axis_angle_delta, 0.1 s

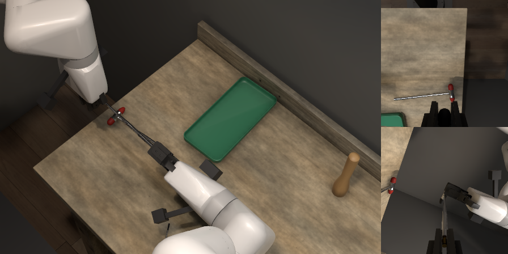R 417 -53 1009, 0 100 2, -43 -2 90, 5. L 396 144 1032, 0 0 -100, 0 100 0, 15. Camera 27 -536 2136, 36 37 -85, 71 -70 0

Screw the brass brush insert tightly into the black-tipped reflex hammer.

right position: 0.0 0.0 0.0; rotation: 0.01 1.00 0.02 31.0; gripper: 0.0
left position: 0.0 0.0 0.0; rotation: -0.55 -0.70 0.45 0.1; gripper: 0.0
